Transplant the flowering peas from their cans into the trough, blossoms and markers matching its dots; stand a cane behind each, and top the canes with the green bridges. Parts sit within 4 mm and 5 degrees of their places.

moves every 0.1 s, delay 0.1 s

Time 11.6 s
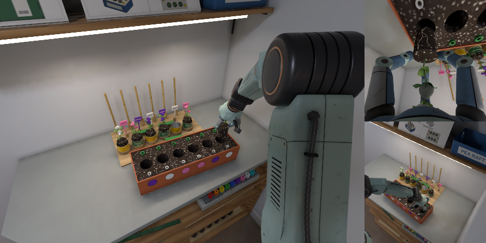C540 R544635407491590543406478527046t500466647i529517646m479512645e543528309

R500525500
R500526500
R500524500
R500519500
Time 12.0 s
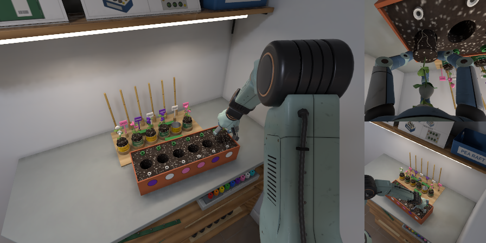C540 R544645407491590543406478527046t500466647i529517646m479512645e543531314

R500514500
R500511500
R500509500
R500505500
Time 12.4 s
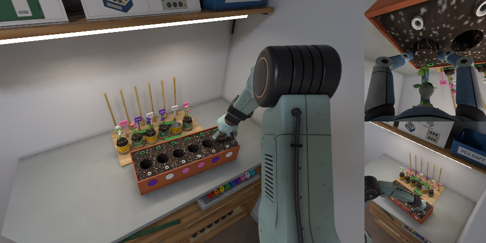C540 R544651407491590543406478527046t500466647i529517646m479512645e543534317

hold
R500500499
hold
Rt500505499i496495499
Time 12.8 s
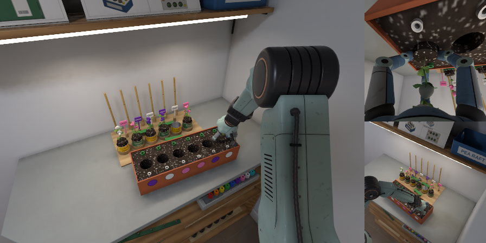C540 R544652407491590543406478527046t500466647i529517646m479512645e543535318

Rt500502500i499498500
R499499500t500499500i501500500m499501500
R499498500t500496500i502501500m497502500
R500497500t500495499i504502499m495503500
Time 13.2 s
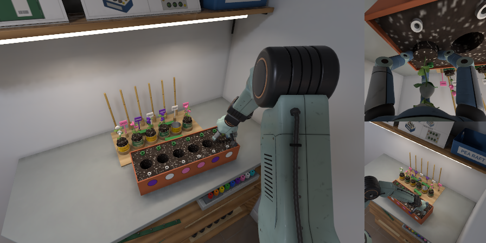C540 R544652407491590543406478527048t500465647i531518647m478513645e543535318

R500496500t500492499i507504499m488507501
R500496500t500495500i505503500m489506502
Rt500498500m491505501
Rm495503501
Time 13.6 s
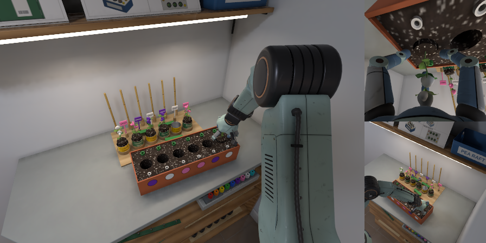C540 R544650407491590543406478527065t500457646i536521646m467519646e543534317

hold
hold
R500491500
R500479500
R501465500
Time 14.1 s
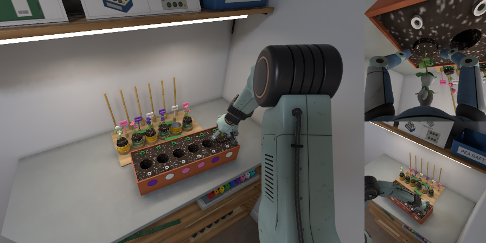C540 R544649407491590543406478527068t500458646i537521647m464521647e543533316

R501455500
R500453500
R499458500500499500500
R491470504499495500500
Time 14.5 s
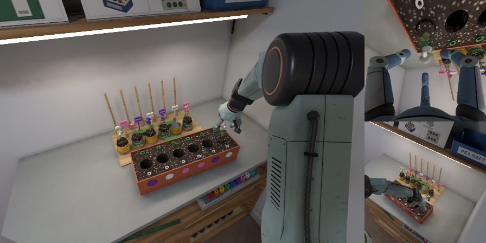C540 R544631407491590543406477527068t500458646i537521647m464521647e542527308

R480482508499492499500
R466492513499491499500
R454498516499491500500
R449502518499492500500
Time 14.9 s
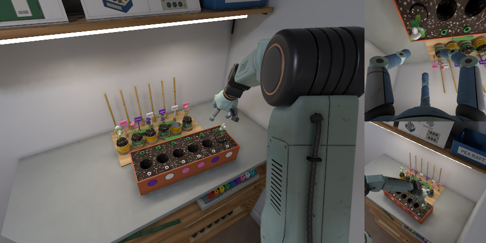C540 R535622410488591541404479518068t500458646i537521647m464521647e540526307

R447504519499492500500
R447506519499491500500
R448506519499491500500
R448506519499491500500
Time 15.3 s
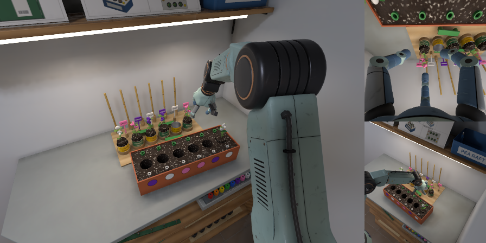C540 R513624418483591537402480506068t500458646i537521647m464521647e533533314

R449506518500491500500
R448506519500490500500
R449505519499491500500
R451505518499491500500
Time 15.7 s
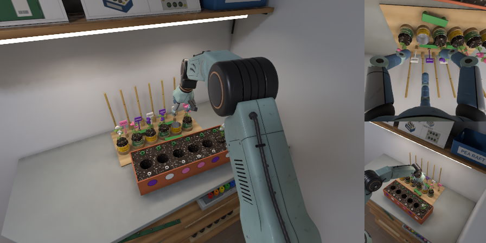C540 R490626426479592533402481492068t500458646i537521647m464521647e524543324

R455505516500492500500
R466504512500494500500
R478502508500496501500
R490500504
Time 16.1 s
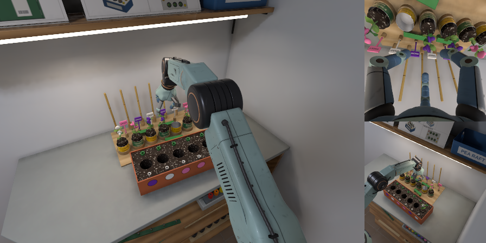C540 R471628432477593529403481482068t500458646i537521647m464521647e515559333

R497500501
hold
hold
hold
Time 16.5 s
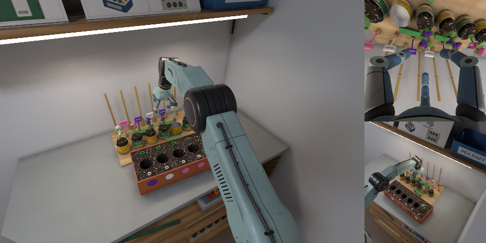C540 R467629433475593528404480480068t500458646i537521647m464521647e513561334

R501509500
R500519500
R500530500
R500538500
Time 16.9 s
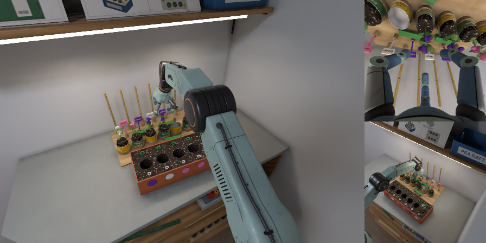C540 R468634433475593528404480480068t500458646i537521647m464521647e513562334

R500541501
R500540500
R500532500
R500524500
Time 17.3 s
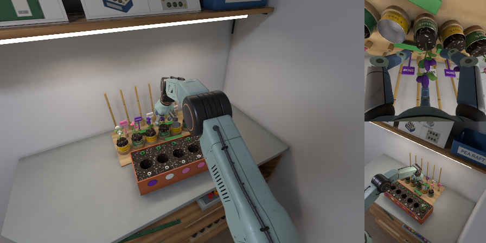C540 R468651433475593528404480480068t500458646i537521647m464521647e513567337

R500518500
R500515500
R500508500
hold
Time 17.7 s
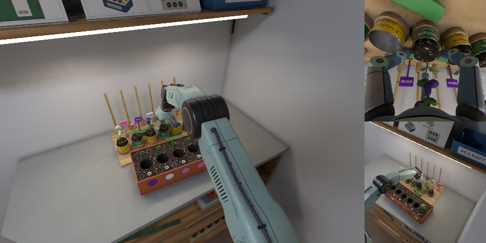C540 R468659433475593528404480480068t500458646i537521647m464521647e512571338

hold
Rt500506500i495497500m505497500
Rt500512500i490494500m510494500
Rt500512500i490494500m510494500
Rt500501500i498499500m502499500
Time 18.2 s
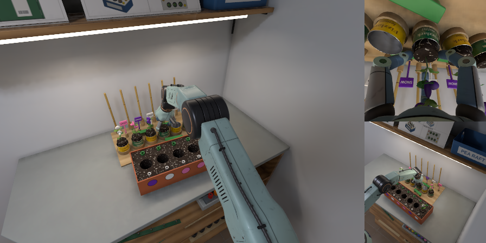C540 R468659433475593528404480480054t500466647i531518647m470517647e512571338

Rt500502499i495496498m504498498
Rt500504498i494495497m504498498
Rt500507498i492494497m506496498
Ri494495498
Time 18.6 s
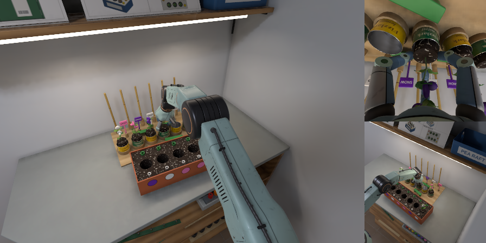C540 R468659433475593528404480480048t500466646i529518646m475514645e512571338

Ri495494499
hold
Ri495493499
R500498500
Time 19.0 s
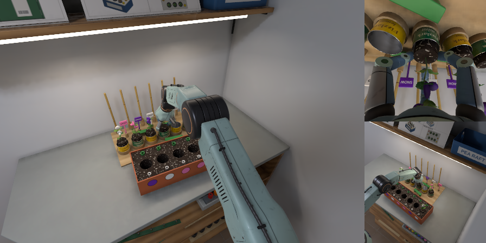C540 R468659433475593529404480480045t500467646i529519647m478512644e512571338

R500490500
R500480500
R500470500
R502464499i495492498
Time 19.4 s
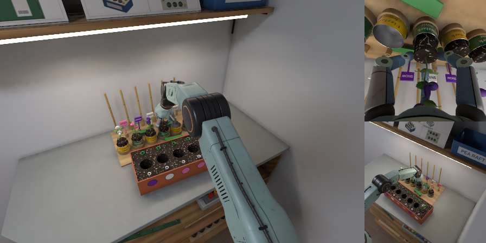C540 R468653433475593529404480480045t500467646i529518647m478512644e512569337

R509464494500504500500
R518470488500508500500
R529477481500510500500
R540481475500510500500
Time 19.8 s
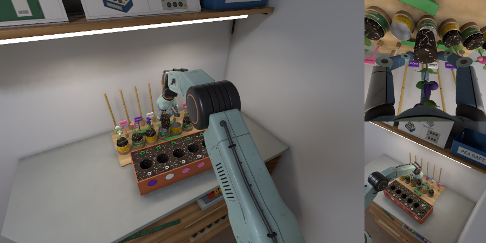C540 R473639430477592531403480488046t500467646i529518647m478512644e515559333

R546486472499511500500
R547490471499512499500
R546494472499511499500
R547496472499511500500
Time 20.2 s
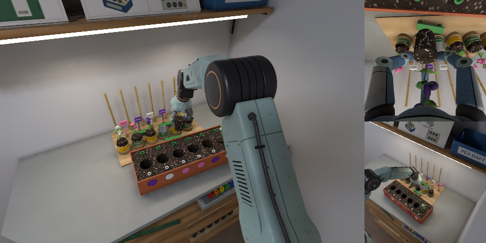C540 R493633418483592534402480504046t500467646i529518647m478512644e523541321

R548498473499510500500
R549499473500510499500
R546499475500510499500
R541500477499509499500
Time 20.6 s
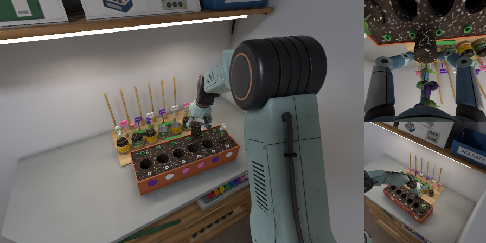C540 R514632406488592537404480519046t500467646i529518647m478512644e531530311

R531500483499507500500
R520500489499505500500
R510500495i496492498
hold
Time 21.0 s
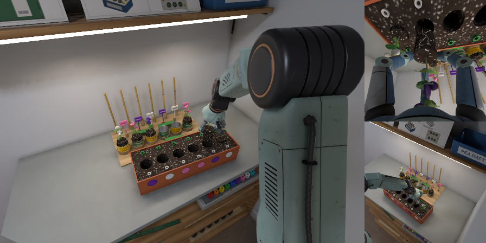C540 R526632400491592537406480528046t500467646i529518647m478512644e535525305

hold
hold
hold
R500507499
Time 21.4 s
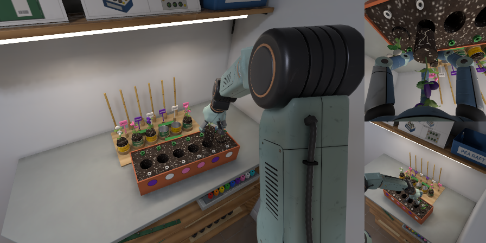C540 R527632400492593537406480528046t500467646i530517647m478512644e536525304

R500515499500500499500
R499521500
R499524500
R500525500
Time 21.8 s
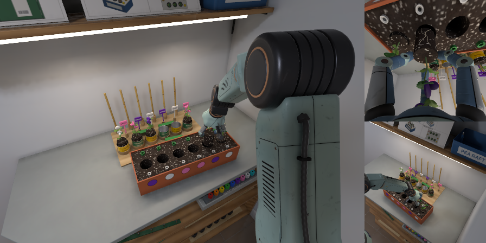C540 R527640399492593537406481528046t500467646i530517647m478512644e535527307

R501524500
R501520500
R500515500
R500512500
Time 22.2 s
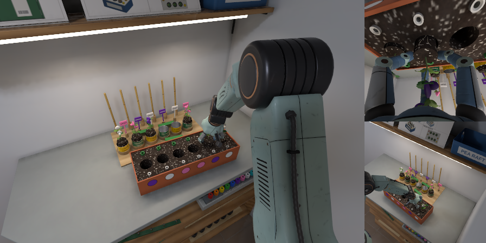C540 R527649399492593537406481528046t500467646i530517647m478512644e535531312

R500509500
R500505500
R500502500
hold
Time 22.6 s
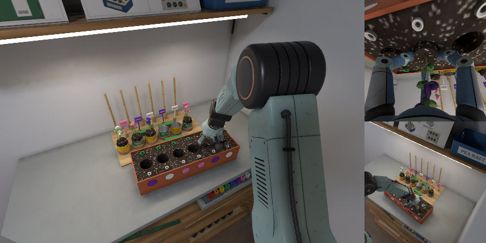C540 R527653399492593537406481528046t500467646i530517647m478512644e535533315

hold
Rt500504499i495494498
R500499500t500501500i498498500
Rt500499500i501501500m499501500
R500499500t500497500i503502500m497502500
Rt500495500i505502500m495503501
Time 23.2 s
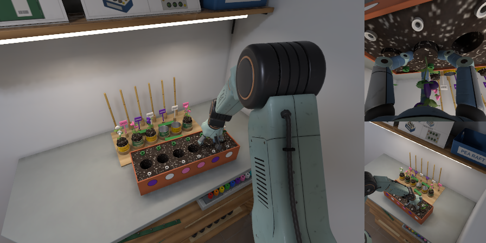C540 R527652399492593537406481528047t500465647i531518647m478512644e535533315

Rt500492500i507504500m489507502
Rt500495500i504502500m489506502
Ri503502500m491505501
hold
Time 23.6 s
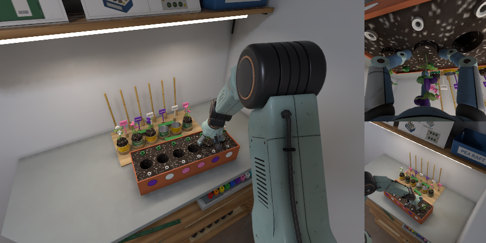C540 R527652399492593537406481528063t500458646i536521647m469518646e535532315

Rm497502500
Ri502501499
R500499500
R500497500
R500496500i500499500
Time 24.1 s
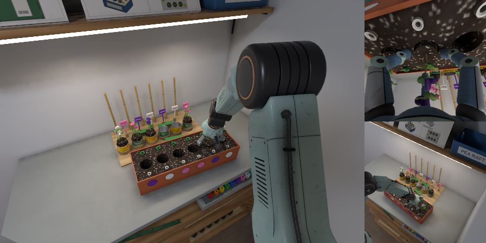C540 R527652399492593537406481528068t500458646i537522646m464521646e535532314

R500497500
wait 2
Ri499500500
hold
R500498500
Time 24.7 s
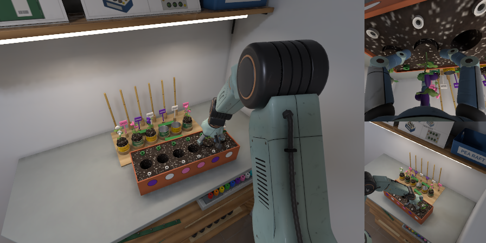C540 R527651399492593537406481528068t500458646i537521646m464521646e535532314

R500491500
R500482500
R500471500
R500461500
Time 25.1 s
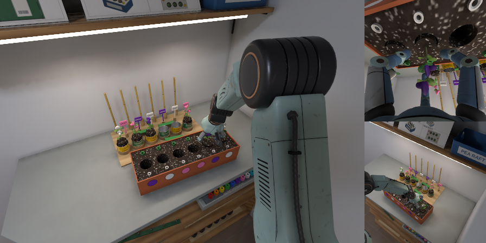C540 R527645399492593537406481528068t500458646i537521646m464521646e535530312

R500457500
R500458501
R498467504500498500500
R495478510500495500500
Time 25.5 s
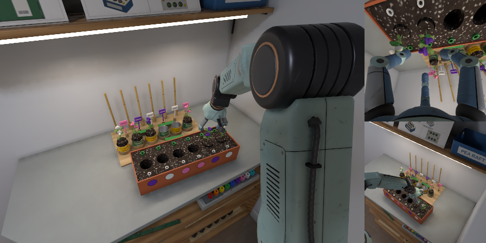C540 R527627400492593537406481528068t500458646i537521646m464521646e536524303

R490489522500494500500
R484495534501494500500
R481501542501494501500
R479504545501494501500
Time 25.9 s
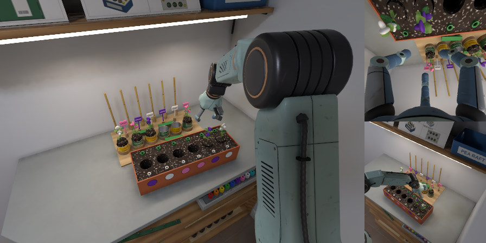C540 R521623411489592537404481519068t500458646i537521646m464521646e535527307

R478506545501494500500
R478506545502494500500
R479507546502493501500
R479507545501493501500
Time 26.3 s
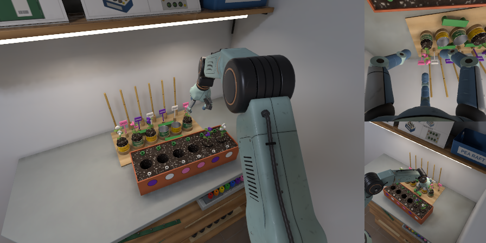C540 R512625431485592536402481510068t500458646i537521646m464521646e532541323

R481506542501494501500
R483505538502495501500
R487504529502496501500
R491502519502497500500
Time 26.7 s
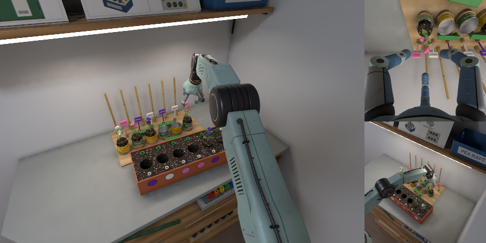C540 R503628448482592535402480502068t500458646i537521646m464521646e529563339

R495500510
hold
hold
hold
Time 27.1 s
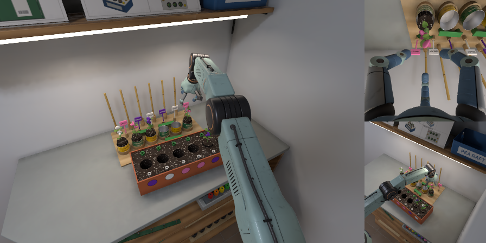C540 R502629451481592536402480499068t500458646i537521646m464521646e528574343

hold
R500508500500500501500
R500519500
R500530501
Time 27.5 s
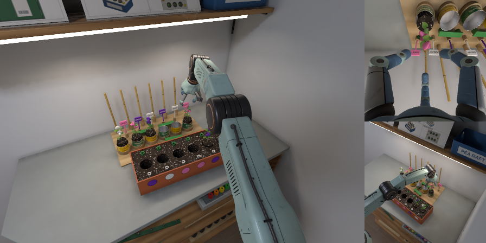C540 R502631451480591536402479499068t500458646i537521646m464521646e528573343

R500538501
R500541500
R500540500
R500532500
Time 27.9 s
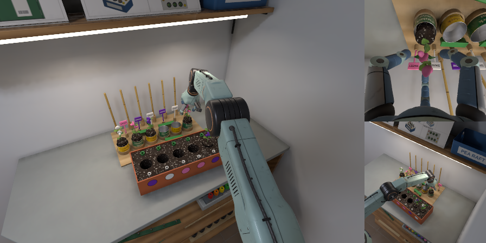C540 R502647451480591536402479499068t500458646i537521646m464521646e528576344

R500525500
R500518500
R500514500
R500508500
